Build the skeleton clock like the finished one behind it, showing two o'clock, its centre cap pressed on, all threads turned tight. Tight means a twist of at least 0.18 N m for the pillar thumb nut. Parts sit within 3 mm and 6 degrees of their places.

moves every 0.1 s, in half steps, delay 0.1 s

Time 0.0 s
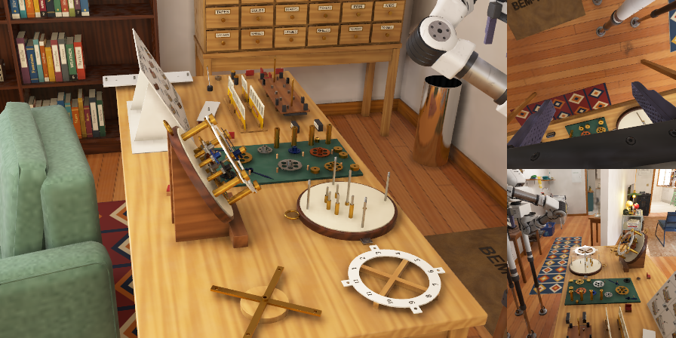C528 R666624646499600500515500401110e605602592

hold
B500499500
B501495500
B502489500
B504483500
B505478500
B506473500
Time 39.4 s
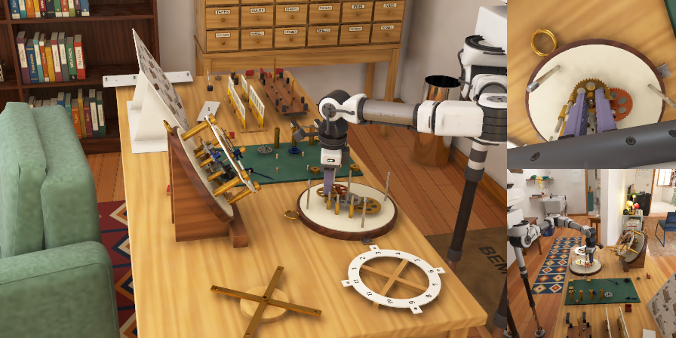C528 R555700589499600500512501599012e635631549

hold
R500502500
hold
hold
hold
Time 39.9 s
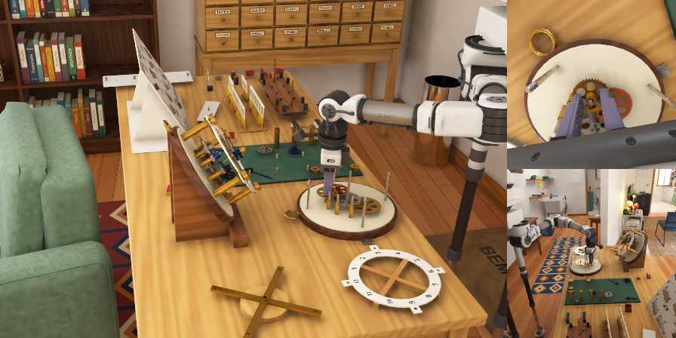C528 R555701589500600500512500599024e634631549

hold
R500478500
R497458506
R484448531499504501500
R467456560500510500500
R457476583500516500500
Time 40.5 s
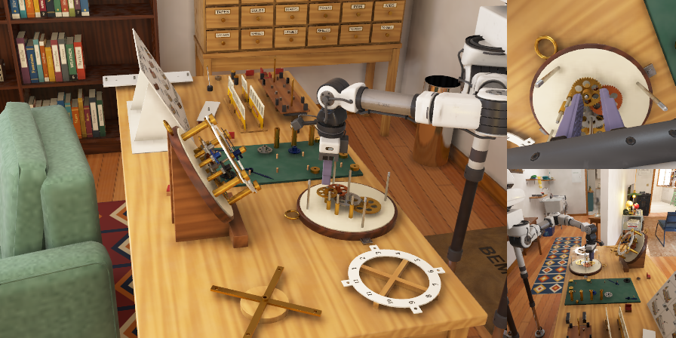C528 R553693593499600500514500599024e633628550

R451496594500518500500
R451510600500518500500
R451514600500518500500
R450516599500518500500
R450516599500518500500
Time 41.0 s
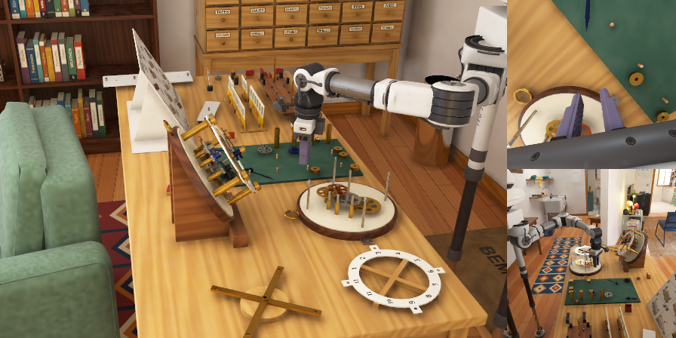C528 R540693617500600500529500596024e612627560

R450516599500518500500
R451514600501518501500
R451514600501518501500
R450514599501518501500
R451514594499516501500
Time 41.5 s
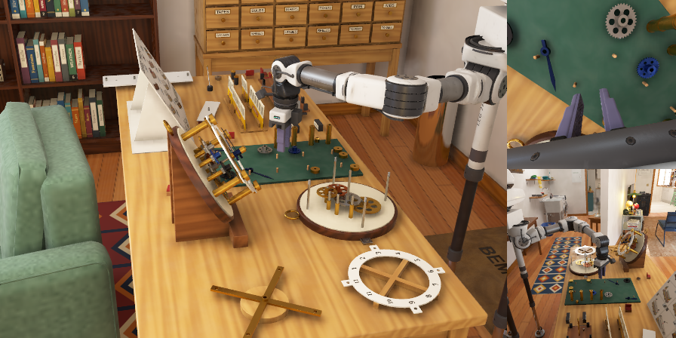C528 R525697645500600500546500589024e587631581

R454514589499516501500
R461514579501514501500
R469516562501512501500
R480518539
R489520520500504500500
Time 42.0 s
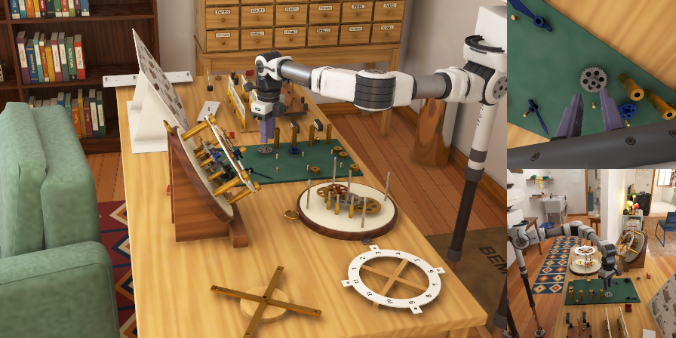C528 R516701663500600500555500583024e576634597

R496514507
hold
hold
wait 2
R500514500
R500526500
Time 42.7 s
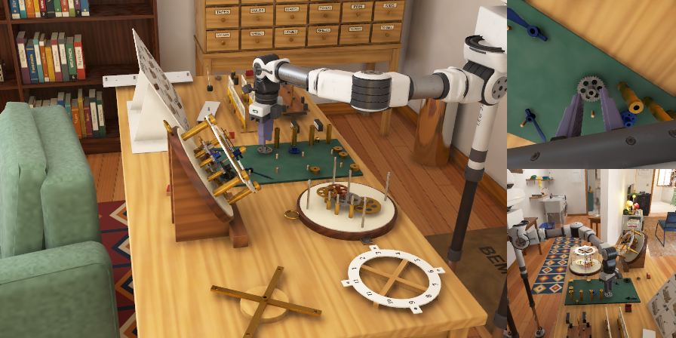C528 R515703664500600500556500583024e576635598

R500532500
R500524500
R501514499
hold
hold
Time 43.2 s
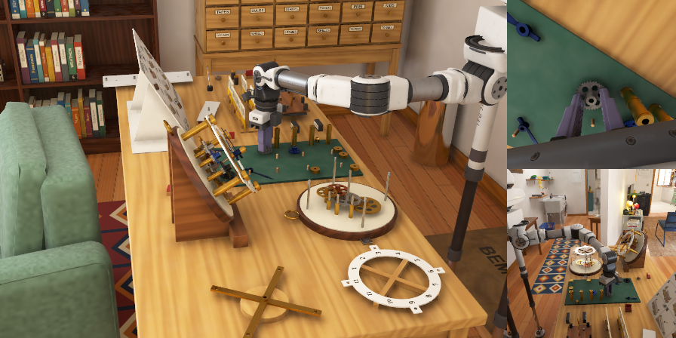C528 R516709664500600500556500583024e575638598

R500500500499500501475
hold
hold
hold
hold
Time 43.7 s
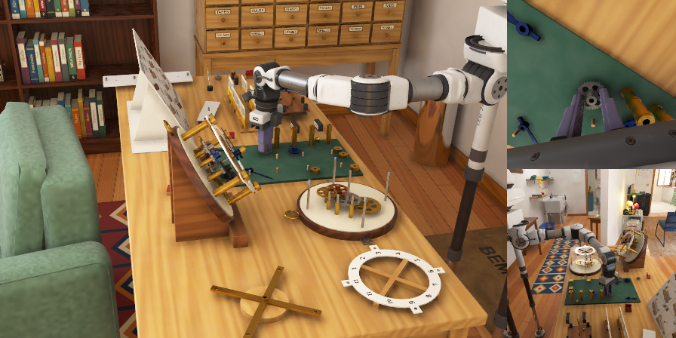C528 R516709664500600499556501583016e575638598

hold
hold
hold
R501480499
R503458494
R512438473e518474470
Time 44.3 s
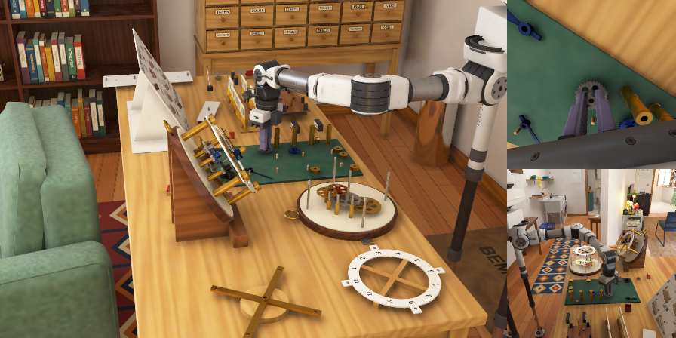C528 R516706664500600499556501583012e575637598

R524436449501504499500
R534448424
R540464411500504500500
R546482403500506500500
R546486400
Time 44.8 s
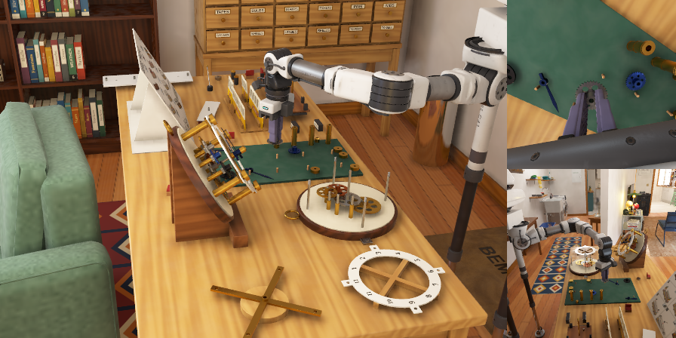C528 R523694647499600500558501581012e584631585

R546488400500504497500
R546488400499504499500
R546488400499506499500
R546488400500506500500
R544488401
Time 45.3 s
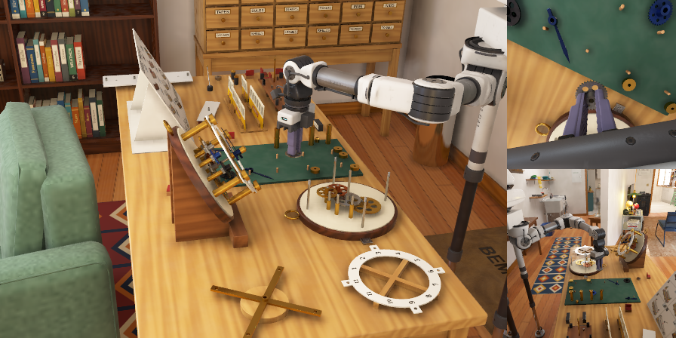C528 R537690619499600500562500578012e607627563

R546488400499504499500
R546488400499506499500
R544488401e583504460
R545490404500504500500
R542496410500504500500
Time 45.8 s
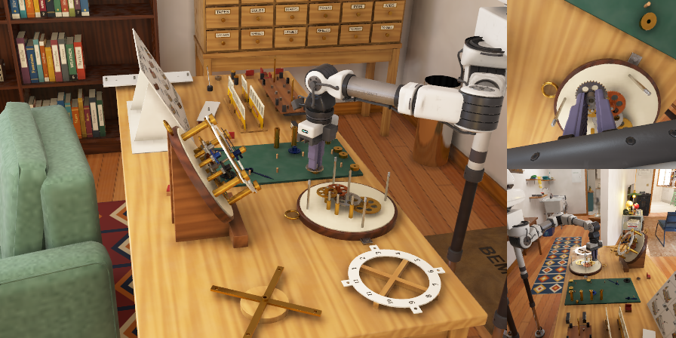C528 R548687596499600500565501576012e624627553

R535506423500504500500
R527512440
R518520464499502499500
R507524484
hold
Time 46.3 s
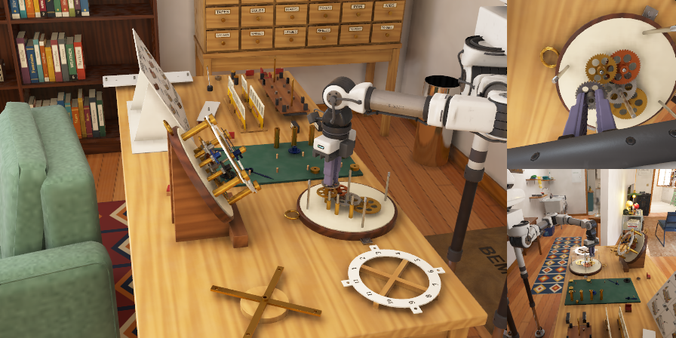C528 R555690581500600500567500574012e639629549

R499506499
R500500500
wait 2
R500502500
R500504500
R500506500
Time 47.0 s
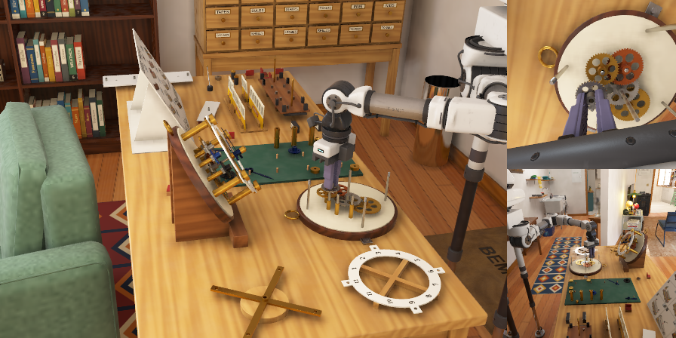C528 R555692581500600500567501574012e639630548

R500510500
R500518500
R500526500
R500528500
R500526500
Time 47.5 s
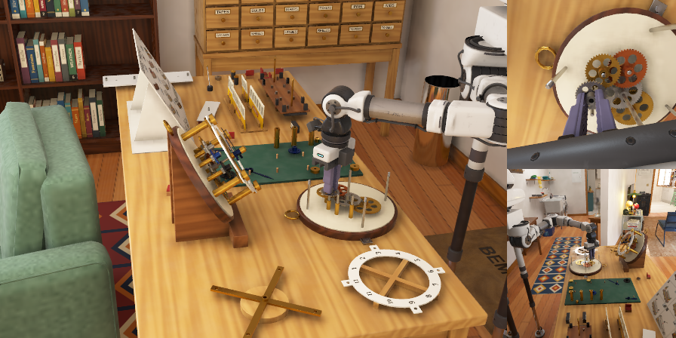C528 R555696581500600500567501574012e639632548

R500516500
hold
hold
R500502500500500500512
hold
hold
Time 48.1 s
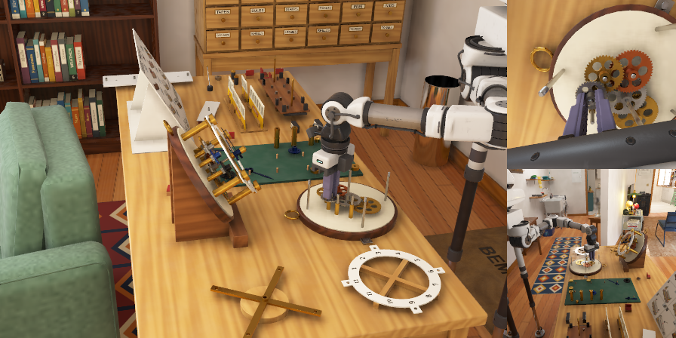C528 R555699581500600500567501574012e639633548

hold
hold
hold
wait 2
R500478500
R499458507
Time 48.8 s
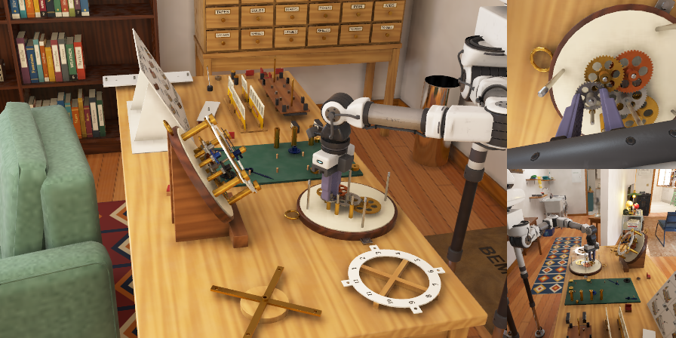C528 R555699581500600500567501574024e639634548

R492448534
R486458567
R482480594
R480500605
R478512609501502499500
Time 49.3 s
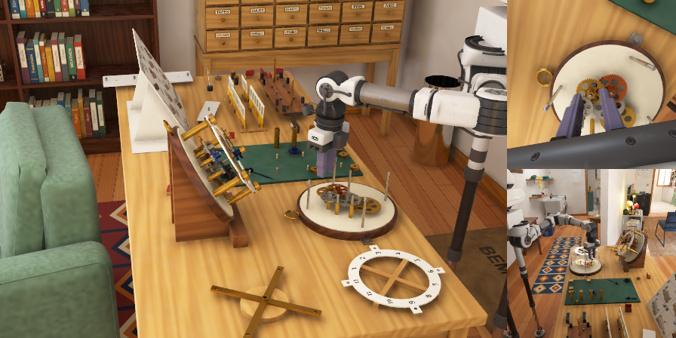C528 R552690595500600499567501574024e632628551

R480516611
R480516611e422510536
R478516609e419512541
R478516609
R478518609
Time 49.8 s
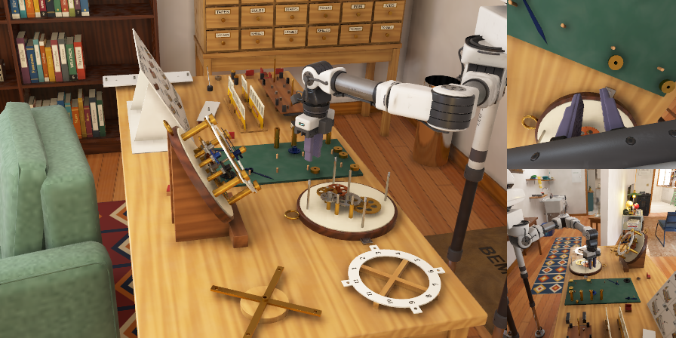C528 R546693623500600500568500574024e612629559

R478518609
R478516609501502501500
R480516605
R481516598
R482516585
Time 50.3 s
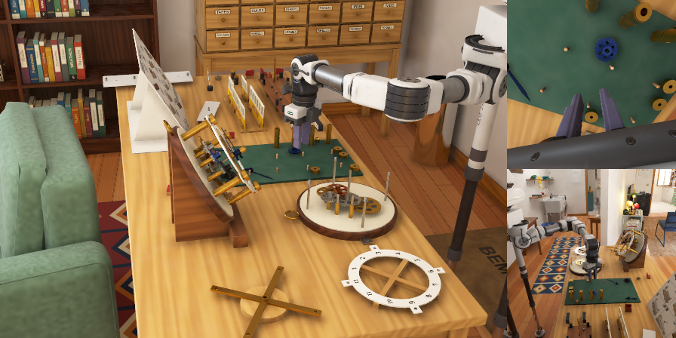C528 R540698654500600500568500573024e589631578

R486516570
R491518544
R496520521
R499514507
hold
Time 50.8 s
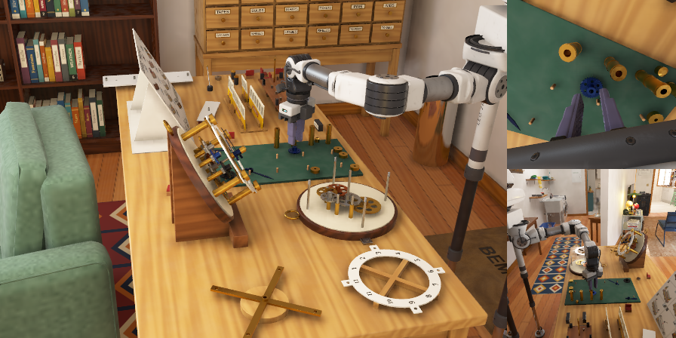C528 R538703664500600500568500573024e582633586

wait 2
R500514500
R500528500
R500532500
R500524500
R500512500
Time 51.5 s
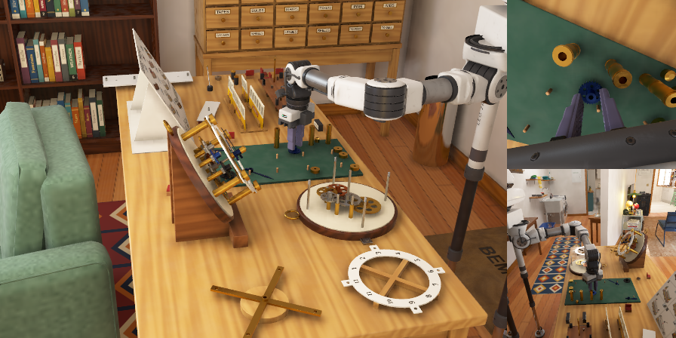C528 R538707664500600500568500573024e582636587

hold
hold
R500500500500500500475
hold
hold
hold
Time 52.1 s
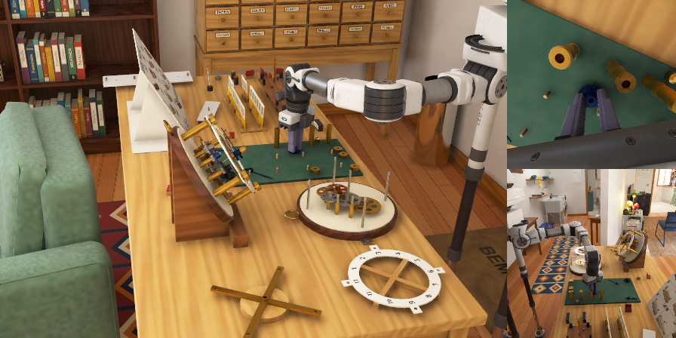C528 R538709664500600500568500573013e582637587

hold
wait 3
R500480497
R501458493
R505440472499504501500
R512436447500506500500e533470460
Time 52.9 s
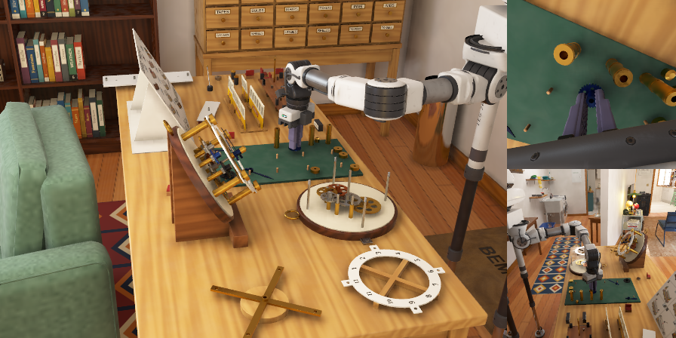C528 R538705663500600500568500573013e582635586

R519446422500508500500e551480438
R522464405500508500500
R525478396499510499500
R524484393499510499500
R524486393500508500500
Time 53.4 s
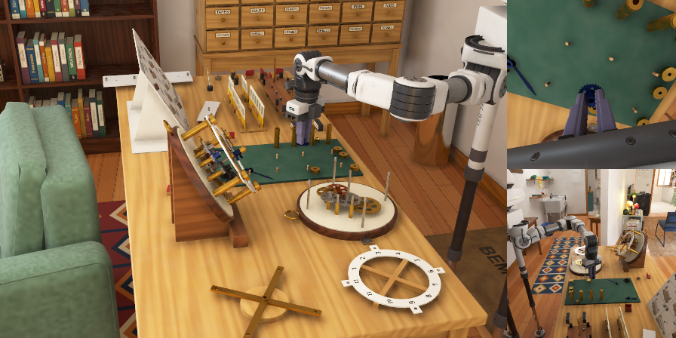C528 R543693641499600500574501567013e600629568

R524486393500508500500
R524486393500508497500
R524486393499508499500
R524486393500508500500
R526486395500508500500
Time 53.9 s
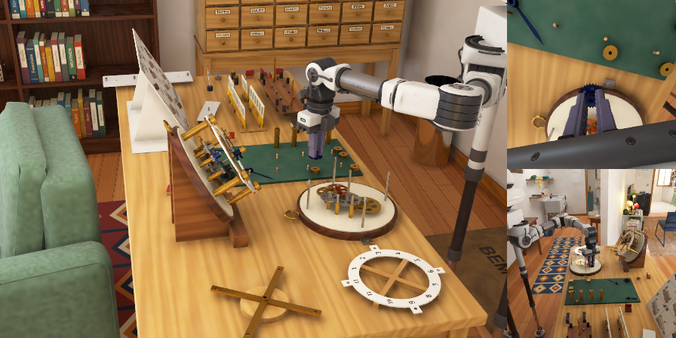C528 R549689616500600500578500562013e617628557

R523486395500508500500
R523486395499510499500
R523488398499508499500e566508480
R523494403499508499500
R518504418500506500500
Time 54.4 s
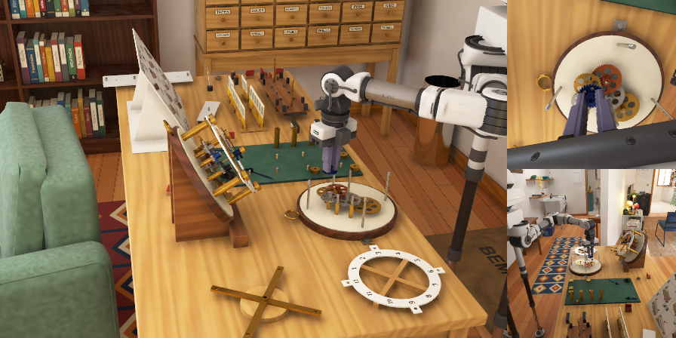C528 R556686589500600500583500556013e637628549

R514512436499506501500
R508520463
R504524484
R501516496
hold
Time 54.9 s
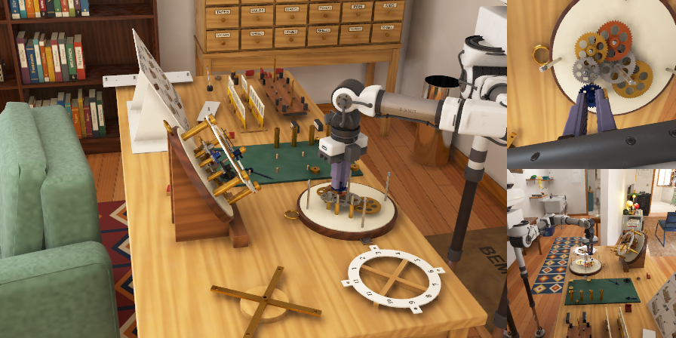C528 R559690575499600500585501553013e645632547

hold
R500502500
R500504500
R500508500
R500510500
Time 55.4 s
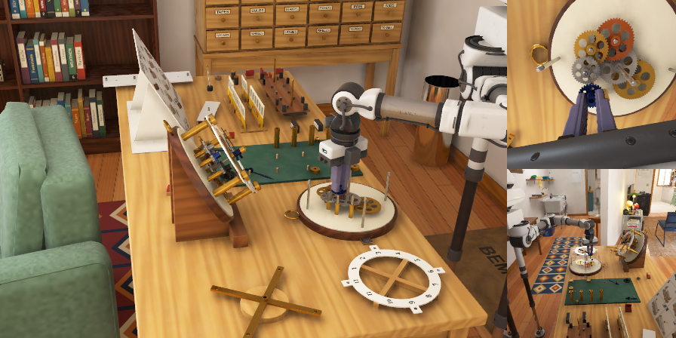C528 R560691575499600500585501553013e645632547

R500518500
R500524500
R500528500
R500526500
R500516500
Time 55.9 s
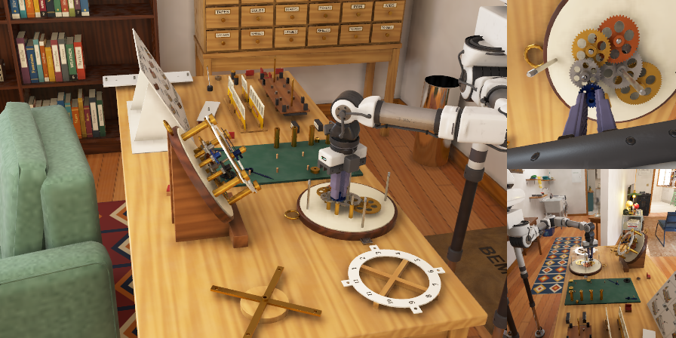C528 R560696575499600500585501553013e645634547

R500506500
hold
hold
R500502500501500499512
hold
hold
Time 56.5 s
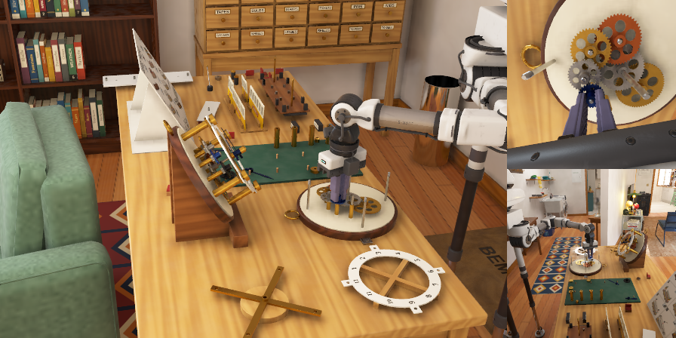C528 R560697575500600500585500553014e645635547

hold
hold
hold
R499478501
R493458510
R475458537500506500500
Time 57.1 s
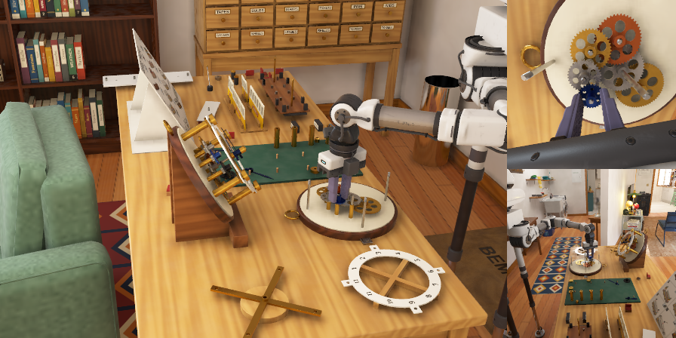C528 R559695575500600500585500553025e644633547

R453476566500514500500
R438496585500518500500
R433506591500518500500
R428512589500518500500
R424514585500520500500
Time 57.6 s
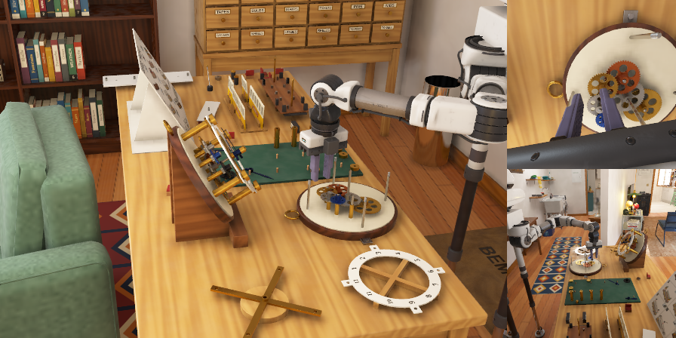C528 R548691591500600500590500543025e628632551

R418516580500520500500
R414516573500518503500
R408516567500518503500
R404514560500518500500
R399514553500518500500
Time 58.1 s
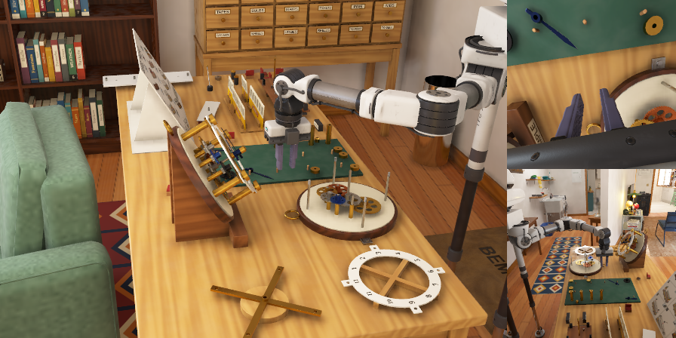C528 R526695611500600500596500527025e603634564

R398514546499518501500
R398514538500518503500
R402514533500518503500
R413516527500516503500
R428516520499512501500
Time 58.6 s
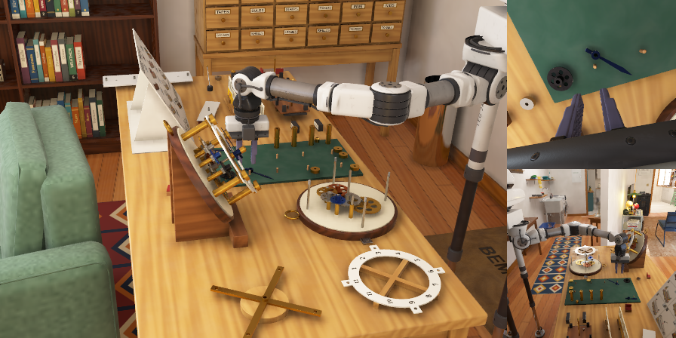C528 R500699622501600500599499512025e582638586

R454518511500508500500
R475518503
R491514497
hold
hold
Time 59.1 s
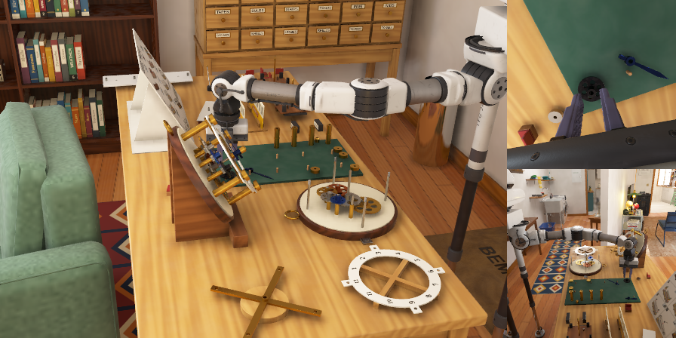C528 R489703625501600501600499505025e575641599

hold
R499512499
R500526500499500501500
R500532500
R500526500
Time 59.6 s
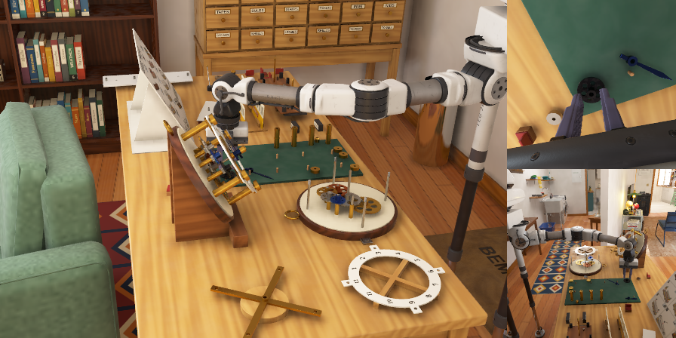C528 R489706625500600500600500505025e575642599

R500514500
hold
hold
R500500500500500500475
hold
hold
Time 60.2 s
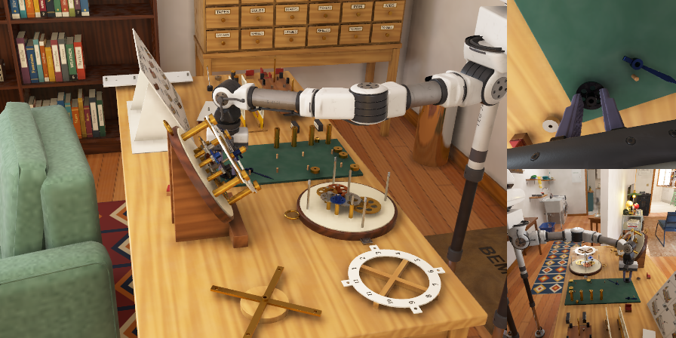C528 R489709625500600500600500505025e575644599

hold
hold
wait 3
R500478500
R500456500
R506428497
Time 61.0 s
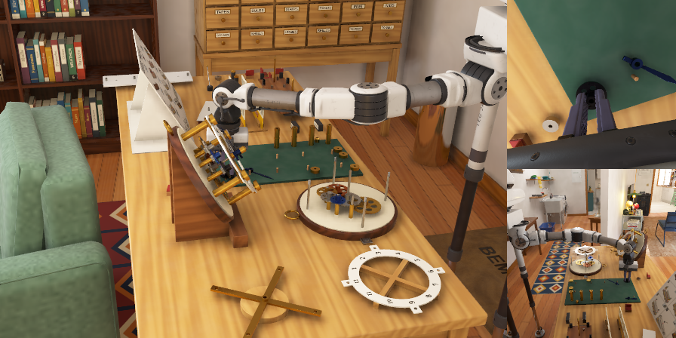C528 R489708625500600500600500505013e575643599

R515416493500496500500
R539418479500490500500
R566434469501486499500
R585460457501484499500
R594482451501482499500
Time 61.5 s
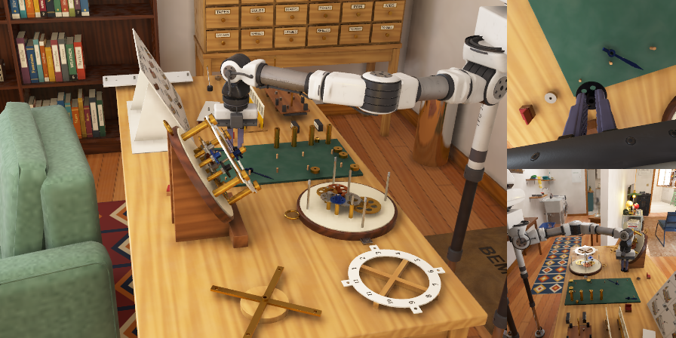C528 R497689622500600500599500511013e581633589

R596496448501482499500e576496409
R598500447501482499500e576502418
R596500445501482499500
R593500443501482499500
R592500439500482497500
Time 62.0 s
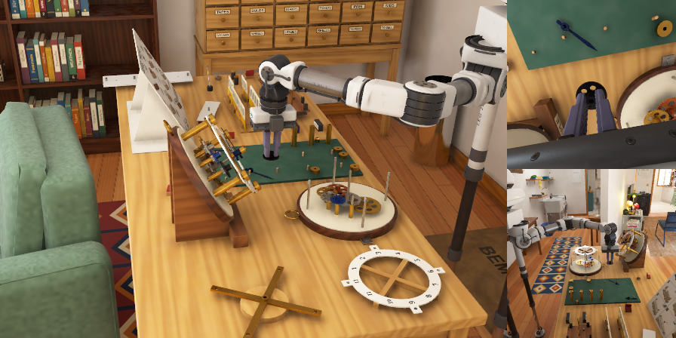C528 R521686609499600500596501526013e601631567

R591500437500482497500
R589500433500482500500
R586500430500482500500
R585500429501482499500
R582500429501482499500
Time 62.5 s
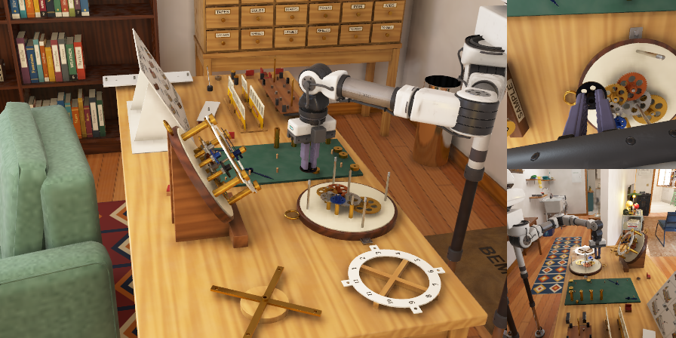C528 R546686591499600500590501543013e630629551

R576500429500484500500
R571500432499484499500
R561502442499486499500
R550506454501488499500
R530512471
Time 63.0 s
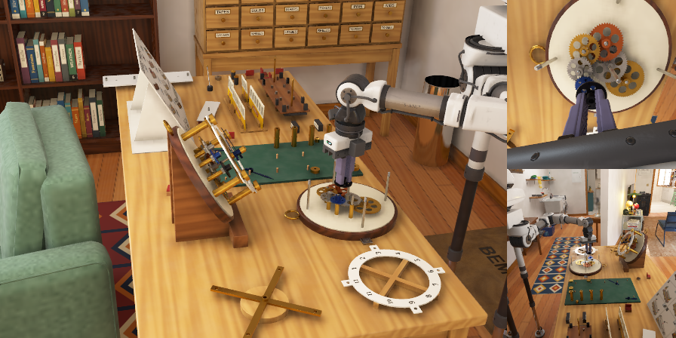C528 R563686576499600500584501554013e649629547

R515516484
R506512494
hold
hold
hold
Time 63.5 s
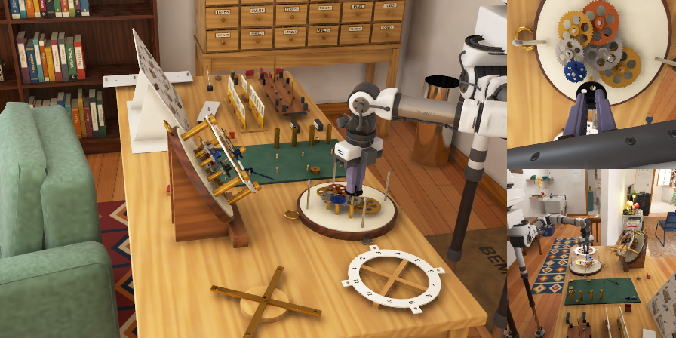C528 R568689571500600500583500556013e655631546

R499502499499498501500
R499504499
R500506500
R499510501
R499518501
R500524500
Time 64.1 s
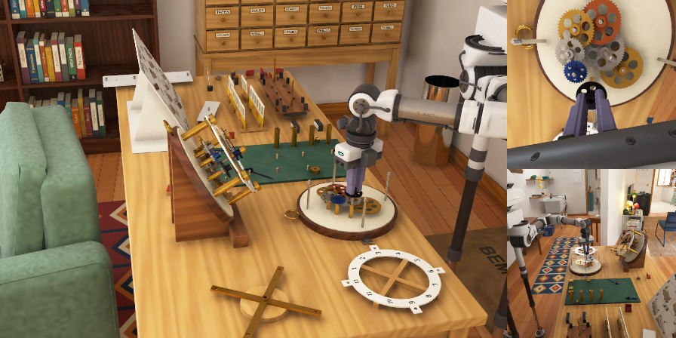C528 R568690571499600500582501557013e655631546

R500528500
R500526500
R500516500
hold
hold
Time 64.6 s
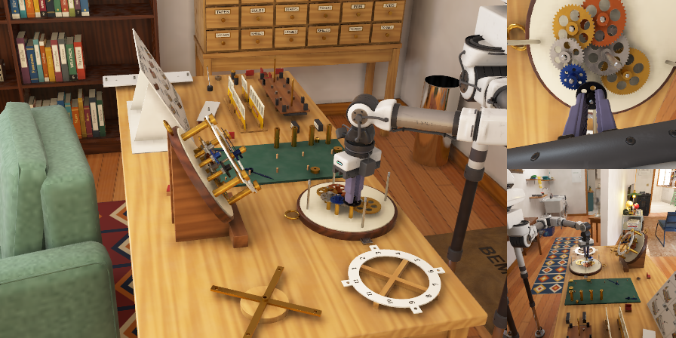C528 R568696571499600500582501557013e654634546

R500502500499500499512
hold
hold
hold
hold
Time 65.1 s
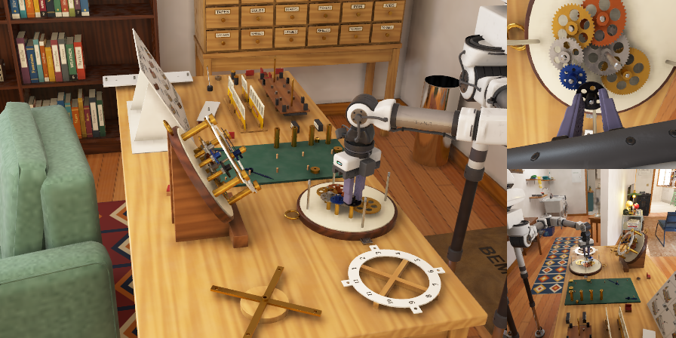C528 R568696571500600499582501557025e654634546

hold
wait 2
R500480500e503498500
R500456500500500500503
R500430508
R498418523
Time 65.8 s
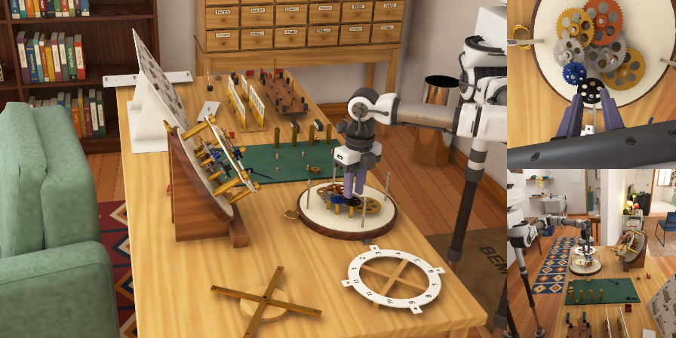C528 R568690571500600499582501557025e654633546

R493428554
R488452582
R484482601
R484502606
R485514608
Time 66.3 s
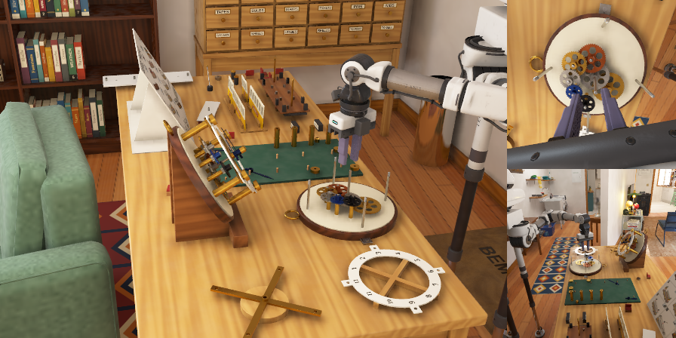C528 R565678589499600499582501557028e646624548

R485516608
R484514609503502500500
R484514609
R485516608
R485516608
